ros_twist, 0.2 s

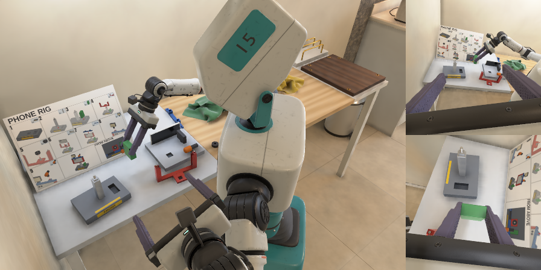R 531 -100 142, 33 47 -82, 81 -58 0, 49. L 216 301 418, 63 -69 -35, -60 -72 35, 128. Base. Camera 34 693 954, 19 -74 -64, -97 -25 0

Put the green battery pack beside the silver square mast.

right_twist: {linear: {x: 0.055, y: 0.239, z: -0.017}, angular: {x: -0.03, y: 0.03, z: 0.12}}
right_gripper: {position: 0.040}
left_twist: {linear: {x: 0.000, y: 0.000, z: 0.000}, angular: {x: 0.00, y: 0.00, z: 0.00}}
left_gripper: {position: 0.128}
cmd_vel: {linear: {x: 0.000, y: 0.000}, angular: {z: 0.00}}
